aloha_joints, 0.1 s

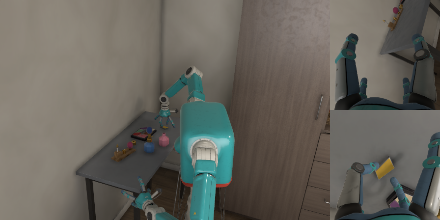R joints 28 114 -75 99 114 -43 -64, 234 -656 36, -1 0 -100, 64 77 -1, 38, tips 0 -26 124, 96 0 108, 0 25 123, -96 0 108. L joints 4 64 -47 123 25 14 89, 345 167 74, 53 -84 -7, -82 -50 -28, 126, tips 0 73 123, 73 0 123, 0 -73 123, -73 0 123. Torso joints 394. Base. Camera 172 1425 1098, 3 -91 -41, -100 -4 2
[0.063, 1.118, -0.819, 2.155, 0.443, 0.240, 1.548, 1.00, 0.000, 0.073, 0.123, 0.073, 0.000, 0.123, 0.000, -0.073, 0.123, -0.073, 0.000, 0.123, 0.497, 1.983, -1.312, 1.725, 1.990, -0.752, -1.124, 0.30, 0.000, -0.026, 0.124, 0.096, 0.000, 0.108, 0.000, 0.025, 0.123, -0.096, 0.000, 0.108, 0.394, 0.000, 0.000, 0.000]

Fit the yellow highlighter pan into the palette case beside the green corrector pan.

[0.063, 1.118, -0.819, 2.155, 0.443, 0.240, 1.548, 1.00, 0.000, 0.073, 0.123, 0.073, 0.000, 0.123, 0.000, -0.073, 0.123, -0.073, 0.000, 0.123, 0.494, 1.980, -1.314, 1.727, 1.983, -0.740, -1.114, 0.30, 0.000, -0.026, 0.124, 0.096, 0.000, 0.109, 0.000, 0.025, 0.123, -0.096, 0.000, 0.109, 0.394, 0.000, 0.000, 0.000]
